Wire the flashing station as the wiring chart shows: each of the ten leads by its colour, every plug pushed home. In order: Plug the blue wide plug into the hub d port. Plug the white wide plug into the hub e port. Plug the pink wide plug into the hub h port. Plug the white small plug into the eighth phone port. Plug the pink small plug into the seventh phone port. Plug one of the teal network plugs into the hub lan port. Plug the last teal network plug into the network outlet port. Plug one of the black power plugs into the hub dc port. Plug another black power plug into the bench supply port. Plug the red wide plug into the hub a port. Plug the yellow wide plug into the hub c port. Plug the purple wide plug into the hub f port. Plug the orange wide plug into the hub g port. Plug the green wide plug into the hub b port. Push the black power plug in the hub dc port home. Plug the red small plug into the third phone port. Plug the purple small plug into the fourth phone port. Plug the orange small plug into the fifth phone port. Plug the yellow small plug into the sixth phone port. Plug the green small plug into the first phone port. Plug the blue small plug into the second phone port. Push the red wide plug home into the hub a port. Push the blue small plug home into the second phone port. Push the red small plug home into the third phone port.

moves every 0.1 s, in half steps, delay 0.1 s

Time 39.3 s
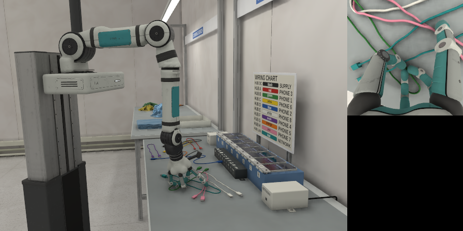C509 R510627560520594529446535424009t500489630i594470643m508510631r491510631l400467639e489467543

Rl503501502
Rl501501501
Rl501500500
Rl501500500
Rl500500499
Rl501500500
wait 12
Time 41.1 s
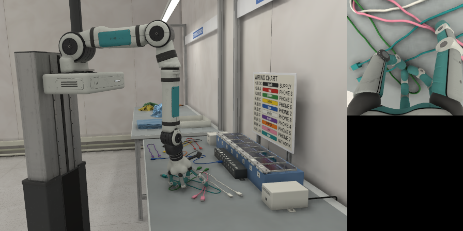C509 R510627560520594529446535424008t500489630i593470643m508510631r492510631l407469643e489467543

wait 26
R498496500
R498486500
R498478500
R498474500m498499499
R498482498t500500502i520494486m499500501r502500501l480494486
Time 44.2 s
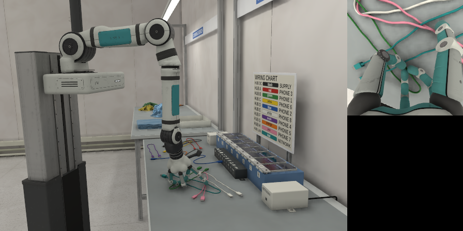C509 R510624560521593529446536424008t500489630i593470643m508510631r492510631l407469643e488463543

Rt500498502i519494486m500501501r501501501
R498498498t500501500i513496491m498499499r502499499l487496491
Rt500501501i506498494m498499500r502499500l494498495
Rt500501500i502499498m499500499r501499499
Rt500502499i498501502m498498498r503498498l502501502
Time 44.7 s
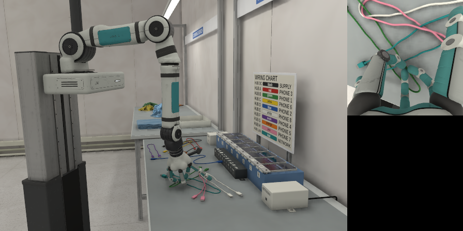C509 R510623560521593529446536424008t500489631i611464631m508510632r492510632l389464631e488463543

Rt500500501i502499499m498499500r502499500l499500499
R491502489t500501500i501500499m498500500r501500500l500500499
R482506476500496500500t500502499i497501502m497499499r502499499l501500501
R477506468502494500500t500499501i501500499m498499500r502499500l499499499
R476502464500494500500t500499501i502499498m497499500
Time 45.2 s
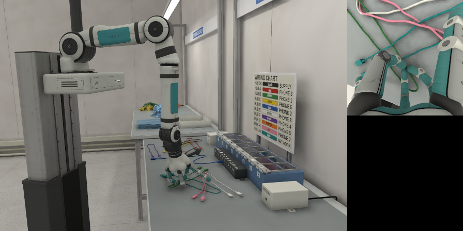C509 R508624558520593529447536423007t500491632i610464632m508509633r492509633l389464630e488463541

R476500462500494500500i502499498r503499500l499500499
R476500462500494500500i504499496m496499499l499500499
R474500462500494500500
R474498462500492500500i506498494r504500498
R474498462500492500500m496500498
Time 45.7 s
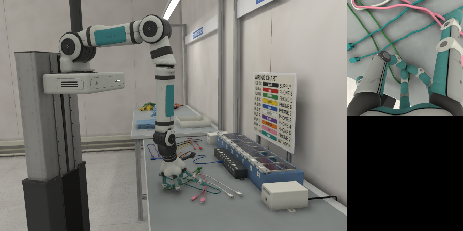C509 R502624548519593531452536420006t500490633i608465633m508508634r492508634l389464631e485464530

R476498462500494500500i504499496m495500498
R476500462500494500500i504499496r505500498
R476500462500492500500
R476498464500492500500m495500498
R479498466500494500500
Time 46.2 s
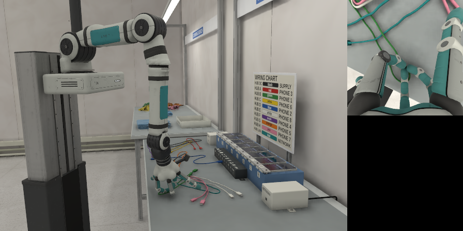C509 R496624537516593532458536417006t500490633i609465632m508508633r492508633l389464631e480464519

R486498477m494500497r506501497
R493500491
hold
Rr507501497
Rm494500497
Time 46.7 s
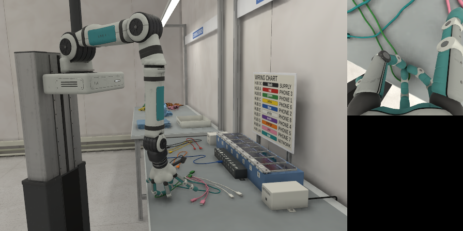C509 R493624532516593533460536416006t500490633i609465632m507509633r492509633l389464631e477464515

hold
Rm493500497r508500497
R500504504
R505508506m493499497
R505510506
R505508506m492499497
Rr508500496
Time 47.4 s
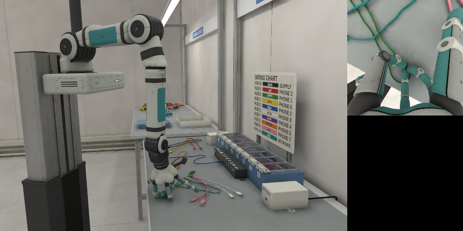C509 R494626533515593533460536416006t500490633i609465632m508509633r493509633l389464631e478467516

Rr509499496
Rm492498496
hold
Rt500497500m493501496r507502496
Rt500493500m495504496r505505496
Rt500490500m498508496r502509496
Rt500490500m501511497r500512497
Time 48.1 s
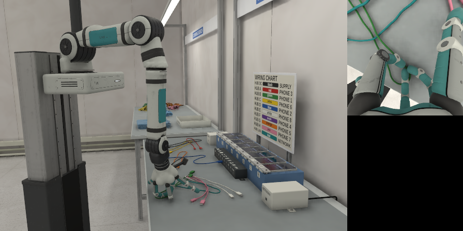C509 R494627534515593533460536416012t500486633i610465632m507511632r492511632l389464631e479467516

Rm502510497r499511497
Rm503508499r498509499
Rm502506500r499507500
Rm501504502r499505502
Rm501503503r497503503
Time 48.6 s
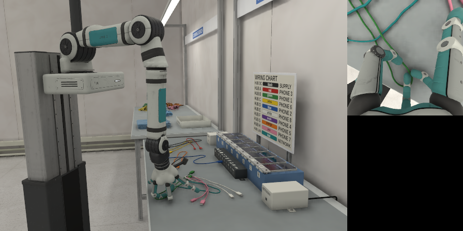C509 R494626534515593533460536416031t500477633i610465632m510522628r491522629l389464631e479466516

Rm501503504r497502504
Rm502502504r496501504
Rm502501504r496500504
Rm503501503r498501503
Rm504500503r497500503
Rr497500502
Rm505499503r497499502
Rm505499502r496499501
R498498500m505498502r496499501
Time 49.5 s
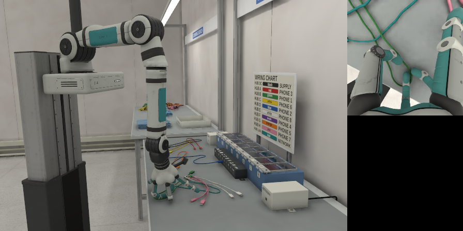C509 R494626533515593532460536416031t500477633i610465632m511521633r488520633l389464631e479466516

R498488502m506498501r497499501
R498476500m503499500
R498466500500498500500m499499498r501500499
R498458500m497500499r502499499
R498446500m497500499
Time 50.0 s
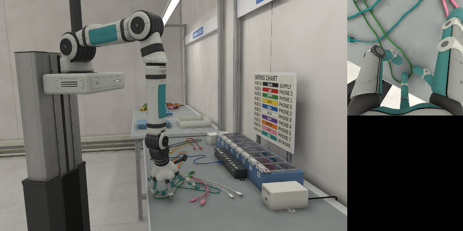C509 R494622533515593532460536416032t500477633i610465632m516518634r484519634l389464631e478462517

R498440500
R496448500r501500499
R496464500
R498482500
hold
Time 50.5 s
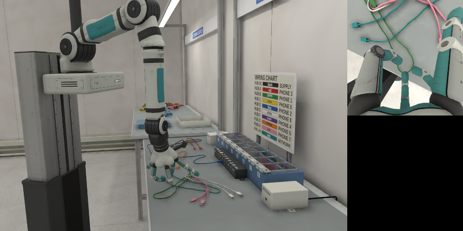C509 R494608534515593532460536416030t500477633i610465632m514519633r486518633l389464631e475449518

hold
hold
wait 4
R520494502500504500500
R546490501498508500500
R570490501492518505500
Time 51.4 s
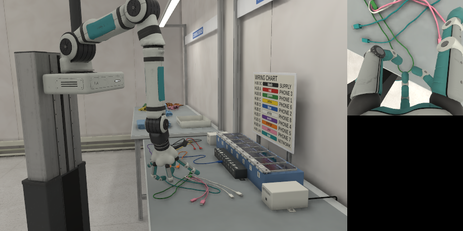C509 R498607534516593532458536416030t500477633i610465632m514519633r487519632l389464631e476447521

R585492502489530507500
R579494502488530505500
R564496500490528505500
R556498499491526507500
R552498499493524507500
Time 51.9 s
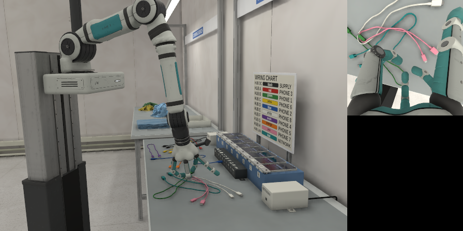C509 R517606534516597520439526425030t500477633i610465632m514519633r487519632l389464631e481447530

R548498499492522505500
R546498501495522507500
R546496501495522507500
R546498499495520507500
R548498499495522507500
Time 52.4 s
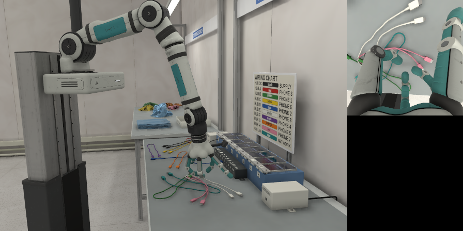C509 R531606534513599511423517439030t500477633i610465632m514519633r487519632l389464631e484450537

R554498499495526509500
R560498498493528509500
R568504499493528511500
R578512498495530511500
R572520499497524508500
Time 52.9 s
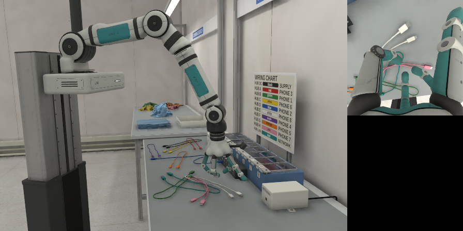C509 R548607533506600503409506458030t500477633i610465632m514519633r487519632l389464631e488460543

R554524499498512504500
R530518499498506500500
R510506499
R500498500
hold
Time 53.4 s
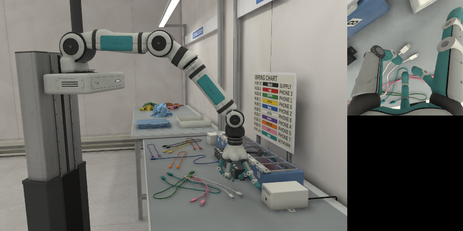C509 R561612533501600501405501470030t500477633i610465632m514519633r487519632l389464631e489476545

Ri503499497
R502512498m499499499
R512530497t500503498i502499498m498497498r501498499l500500499
R516546496t500502500i503499497m499499500r501499500l498500498
R518554498500500500500t500502499m499499499r501499499l499500498
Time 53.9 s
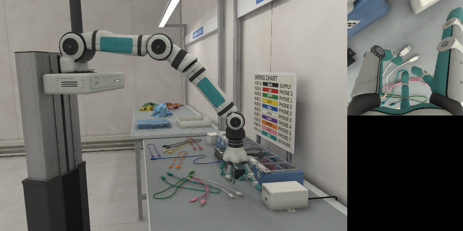C509 R562615533501600501405501470029t500478632i609465632m513518632r487518632l389464631e489481545

R512548499t500503498i501500499m498497498r502497498l499500499
R502532498t500500501i503499497m500499500r500499500l497499497
R498520498t500499501m500500501r500500501l498499498
R496518498
R496514500500500500500
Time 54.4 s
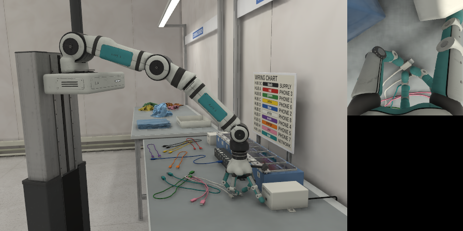C509 R565627533501600501405501470024t500480632i609465633m512516632r488516631l391465633e486499546

Rr499502504l496499496
R498508498
hold
Rr498503506l498499498
Rr496505507l496498496
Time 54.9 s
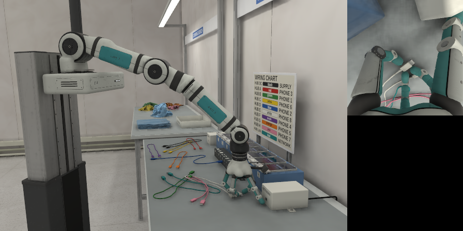C509 R565628533500600501405501470024t500479632i609465633m512516632r489515628l391465633e485502546

Rt500504500m498497500r499501505
Rt500507500m497496500r501498504
Rt500505500r504495504
Rt500505500m500501500r504495505
Rm499499499r502498504
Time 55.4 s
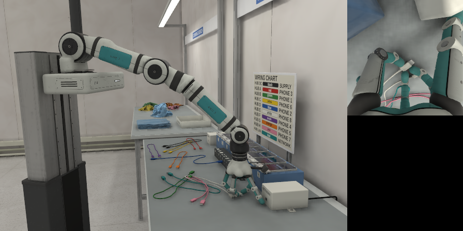C509 R565628533500600501405500470017t500484632i609465633m511514633r490513628l390464632e485502546

Rt500501499m498498499r497504504l498500498
Rt500503498i500499500m497495498r496504503l501501501
Rt500503497i497501503m497494497l504501503
Rt500504498i494502505r498503503l505502504
Ri493502505l505502504
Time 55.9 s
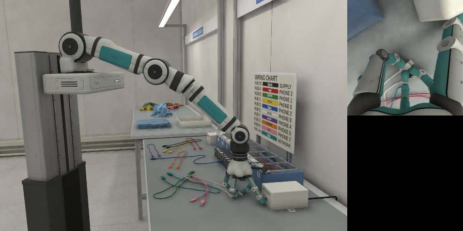C509 R565628533500600500405500470013t500487631i608465633m508515633r492510627l393465634e485502546

Ri494502504l503501502
Ri495501503l503501502
Rt500502498i494502504
Ri494502504
hold
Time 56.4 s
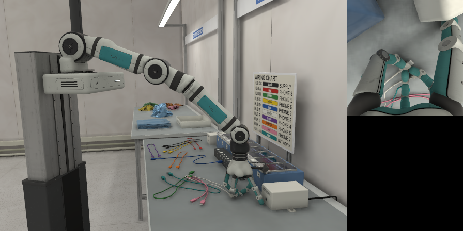C509 R565628533501600501405501470013t500488632i603467637m509515633r492511627l398467638e485502546

hold
R494500501
R494492501i493502504m497494497l502500502
R494480501
R494468499i493502504
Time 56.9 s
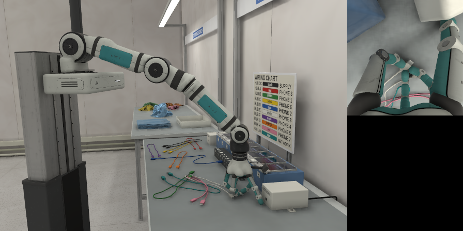C509 R565627533501600501405501470014t500487632i599468640m509514633r491512629l401468640e487498546

R496472498t500503498i493502504
R496486498i493502503l501500501
hold
hold
Rl500500499
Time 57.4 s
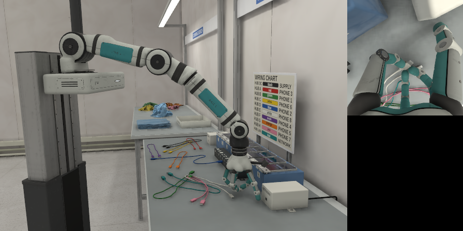C509 R565623533501600500405501470014t500487632i590471645m508514633r491513630l401468640e488493546

hold
hold
hold
hold
hold
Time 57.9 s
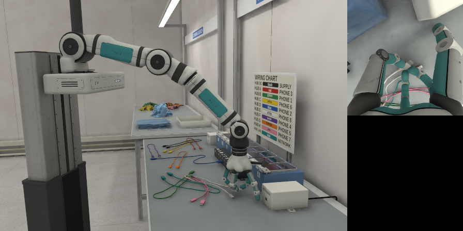C509 R565623533501600500405501470014t500487632i589471645m508514633r491513630l405469643e488493546

hold
hold
hold
hold
R480482504500488500500
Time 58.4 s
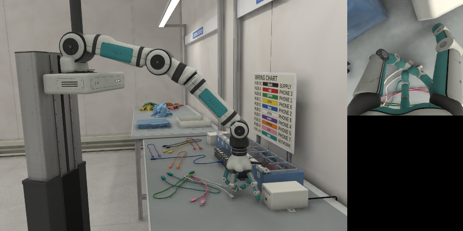C509 R565623533501600500405501470014t500487632i589471645m508514633r491513630l405469643e488493546

R461466510500478500500
R451456513500470500500
R447458517500464500500
R460468526500456500500
R475482533500450502500
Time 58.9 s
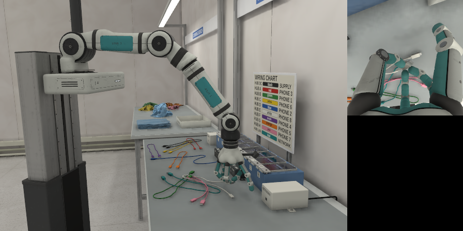C509 R555615536501600500414501449014t500487632i589471645m508514633r491513630l405469643e490473546

R485492536500448502500
R492496537502446500500m499494496
R494496537502446500500
R494496539500448500500
R494498539500448500500
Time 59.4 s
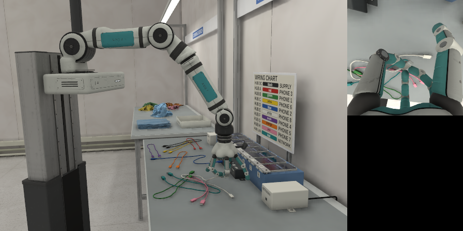C509 R552612546500600501449501414014t500487632i589471645m508514633r491513630l405469643e490468552

R494500537500448500500
R494498537502448500500
R494498539502446500500
R494498539500446500500
R494498537500448500500
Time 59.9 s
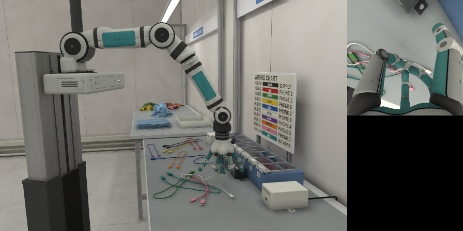C509 R551612558500600501499501400014t500487632i589471645m509514633r491513630l405469643e490467558

R494496539500448500500
R494498539500448500500
R491498547502450500500
R486498558502454500500
R482496566500460500500
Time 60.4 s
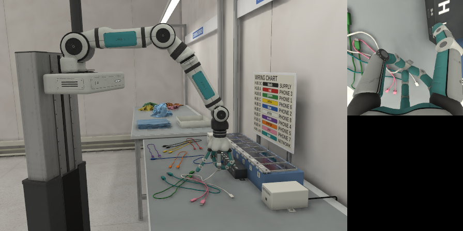C509 R549612569499600501548501412014t500487632i589471645m509514633r491513630l405469643e490466565

R481496570500468500500
R481498572500474500500
R479498572500474500500
R479500570502476500500
R479502570502480500500
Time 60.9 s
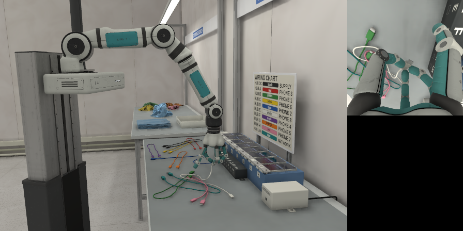C509 R545612590499600500573501432014t500487632i589471645m509514633r491513630l405469643e488465578

R476508567
R476514561500500500500
R475524557500512500500
R477530552502520500500
R480530542502520500500
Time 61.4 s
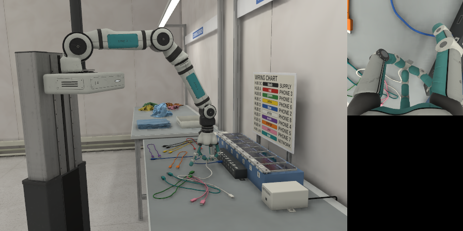C509 R539616608499600500576501435014t500487632i589471645m509513633r491513630l405469643e486469589

R483528532500516500500
R488524519500510500500
R493524507m496495497
R496524500
R498522498502500498500
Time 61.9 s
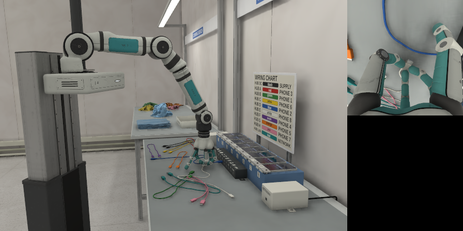C509 R536625616499600500568501426014t500487632i589471645m509514633r491513630l405469643e484477594

R498512498
R496510498
hold
hold
R494510499496500500500t500502499m499497498l500500501
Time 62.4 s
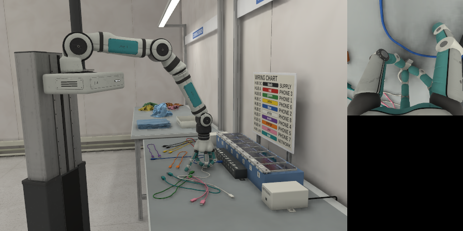C509 R536626616499600502568502426014t500487632i589470644m508514634r491513630l404469642e484479593

Rt500499500i501500500m500499500l499500500
Ri500499500m500501500
Rt500499500i500499500m501501500r499501500l497499498
Rt500499500m501502500r499502500l497499498
Rt500498500i502500499m502502500r498502500
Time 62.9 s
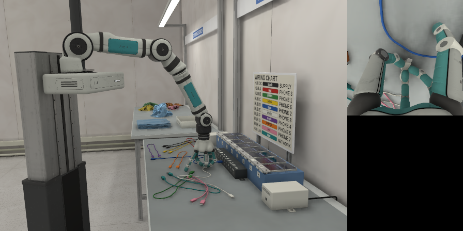C509 R536627616500600503568502426015t500486632i589470644m509514634r491513630l402468641e484479593

R494508499t500493500i507498497m504505500r496505501
Rt500492500i514496493m504505499r496506502l495499497
Rt500494500i517496491m503503499l490497492
Ri518496488r497504503
Ri516496487r497504505
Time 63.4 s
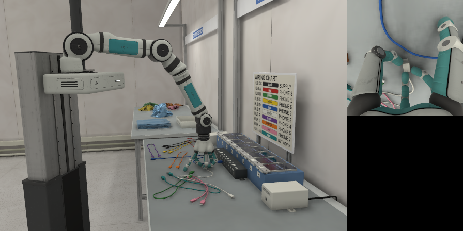C509 R536627616499600501568501426028t500478632i603466637m513519633r488517628l395466636e484479594

Ri509497493r496505506l496498496
R496496498i503499498r495506506l496499496
R498488496i499500501r495506507
R499474494r494506506
R503454492r498503503l498499498
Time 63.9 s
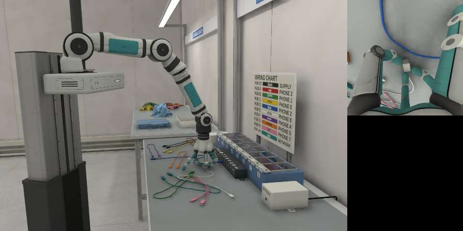C509 R536626616499600500568501426031t500477632i613463629m513519633r485520633l391465632e484478594

R507442489r502498498
R507444487r504496497
R503458492r503496497l496499496
R500480496
hold
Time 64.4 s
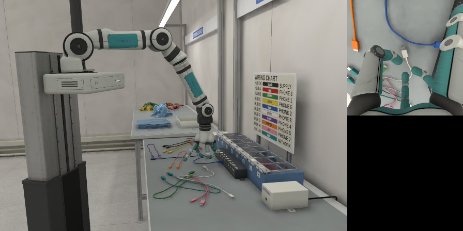C509 R538614614499600501568501426031t500477632i613463629m513519633r486520633l391465633e484466592

hold
hold
hold
R498498496 B500501500
R497498494
R499498494 B499502500
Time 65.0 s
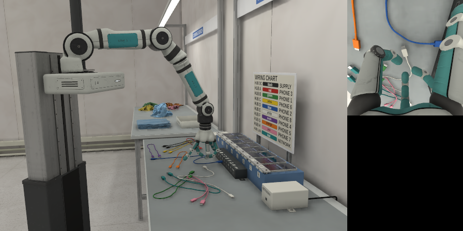C509 R538613614499600501568501426031t500477632i613463629m513519633r486519633l391465632e484466592

R497498492 B499503500
R497498492 B499504500
R497496490 B499505500
R497498488 B499505500
R497498488 B499506500
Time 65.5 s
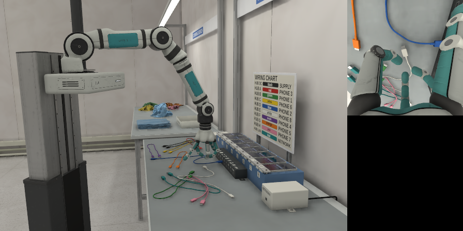C509 R538613614499600501568501426031t500477632i613463629m513519633r486519633l390465632e485466593

R496498484 B499506500
R498496484 B498507500
R498496482 B498508500
R496498482 B498509500
R496500480 B498509500
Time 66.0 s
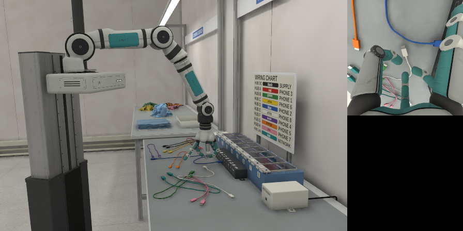C509 R538613614499600501568501426031t500477632i613463629m513519633r486519633l390465632e485465595

R496498478 B498510500
R498496478 B498510500
R498498476 B497511500
R495498474 B497511500
R495498474 B498512500
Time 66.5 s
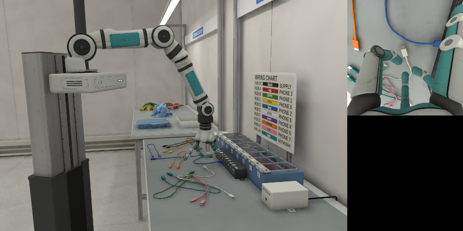C509 R538613614499600501568501426031t500477632i613463629m513519633r486519633l390465632e487464597

R497498474 B498513500
R499498472 B497513500
R497498472 B497513500
R495496470 B497514500
R495496470 B496514500
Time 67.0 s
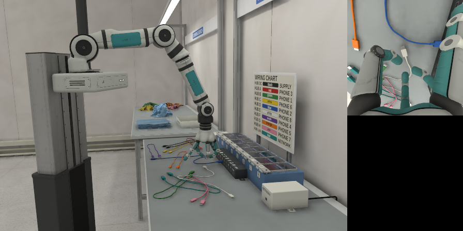C509 R538613614499600501568501426031t500477632i613463629m513519633r486519633l390465632e488463600

R497498470 B496514500
R497498468 B497515500
R497498466 B497516500
R497500468 B497516500
R495498468 B496516500
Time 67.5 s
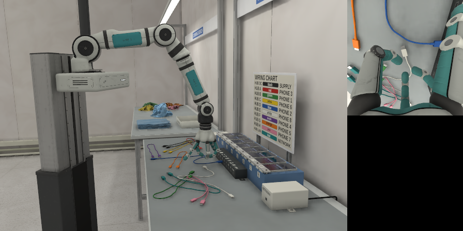C509 R538613614499600501568501426031t500477632i613463629m513519633r486519633l390465632e489461604

R497496466 B496516500
R497496466 B496516499
R496498464 B497516499
R496500464 B497516500
R497498466 B496516500
